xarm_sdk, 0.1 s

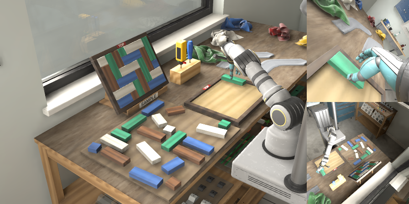R 495 -427 50, -1 1 -100, -1 -100 -1, 51, tips 13 9 105, 18 71 105, 3 73 106. Base. Camera -294 1177 959, 55 -65 -52, -78 -63 -3
arm.set_servo_cartesian([495.4, -426.7, 49.9, -179.5, 0.6, -0.5])
arm.set_gripper_position(536)
arm.move_thumb(12.9, 8.5, 104.6)
arm.move_index(17.8, 70.9, 105.1)
arm.move_middle(3.4, 73.0, 105.6)
base.move(0.0, 0.0, 0.0)

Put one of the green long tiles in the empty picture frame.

arm.set_servo_cartesian([487.3, -379.5, 79.1, -179.5, 0.6, -1.7])
arm.set_gripper_position(522)
arm.move_thumb(12.8, 9.9, 104.6)
arm.move_index(17.9, 70.9, 105.1)
arm.move_middle(3.4, 71.7, 104.7)
base.move(0.1, 0.2, 0.0)
